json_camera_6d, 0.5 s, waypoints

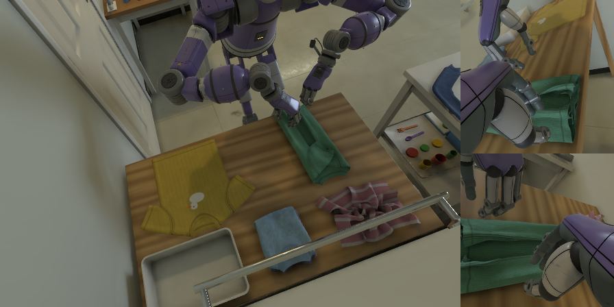R 206 -132 949, 5 49 87, 96 23 -18, 24, tips 15 27 124, 21 66 126, 4 66 126, -12 67 122. L 306 -220 1009, 4 57 82, 60 -67 44, 24, tips 15 -27 124, 21 -66 125, 4 -67 125, -12 -67 122. Base. Camera 872, -11 -49 -86
{"right": {"position": [0.206, -0.132, 0.949], "rotation": [0.289, -0.843, 0.454, 0.956, 0.230, -0.182], "gripper": 0.024, "thumb": [0.015, 0.027, 0.124], "index": [0.021, 0.066, 0.126], "middle": [0.004, 0.066, 0.126], "ring": [-0.012, 0.067, 0.122]}, "left": {"position": [0.306, -0.220, 1.009], "rotation": [-0.798, -0.474, 0.373, 0.601, -0.670, 0.435], "gripper": 0.024, "thumb": [0.015, -0.027, 0.124], "index": [0.021, -0.066, 0.125], "middle": [0.004, -0.067, 0.125], "ring": [-0.012, -0.067, 0.122]}, "base": [0.000, 0.000, 0.000]}

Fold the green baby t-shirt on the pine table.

{"right": {"position": [0.185, -0.168, 1.002], "rotation": [0.434, -0.805, 0.405, 0.895, 0.331, -0.300], "gripper": 0.024, "thumb": [0.015, 0.027, 0.125], "index": [0.021, 0.066, 0.126], "middle": [0.004, 0.066, 0.126], "ring": [-0.012, 0.067, 0.122]}, "left": {"position": [0.313, -0.216, 1.014], "rotation": [-0.883, -0.346, 0.316, 0.455, -0.796, 0.400], "gripper": 0.024, "thumb": [0.015, -0.027, 0.124], "index": [0.021, -0.066, 0.125], "middle": [0.004, -0.067, 0.125], "ring": [-0.012, -0.067, 0.122]}, "base": [0.000, 0.000, 0.000]}
